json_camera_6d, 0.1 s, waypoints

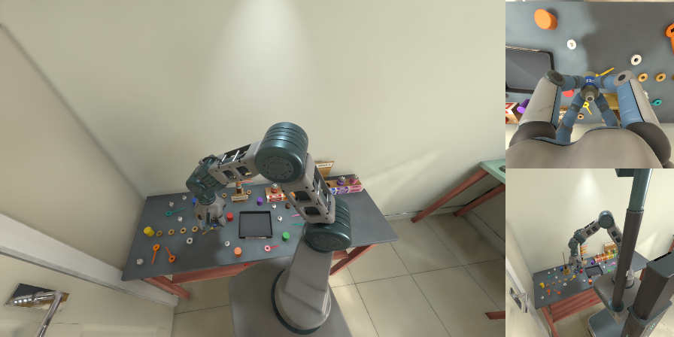R -159 212 734, -1 68 74, -80 -45 40, 27, tips 0 -23 157, 23 0 157, 0 23 157, -23 0 157. Base. Camera 789, 0 -68 -73
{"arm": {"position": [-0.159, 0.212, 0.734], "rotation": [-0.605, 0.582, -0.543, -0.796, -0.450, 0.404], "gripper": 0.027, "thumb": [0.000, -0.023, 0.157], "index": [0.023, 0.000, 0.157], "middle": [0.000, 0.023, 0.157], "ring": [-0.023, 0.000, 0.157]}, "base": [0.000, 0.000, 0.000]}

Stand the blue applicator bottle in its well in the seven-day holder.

{"arm": {"position": [-0.132, 0.210, 0.736], "rotation": [-0.606, 0.586, -0.538, -0.796, -0.446, 0.410], "gripper": 0.012, "thumb": [0.000, -0.014, 0.153], "index": [0.010, 0.000, 0.151], "middle": [0.000, 0.010, 0.151], "ring": [-0.010, 0.000, 0.151]}, "base": [0.000, 0.000, 0.000]}
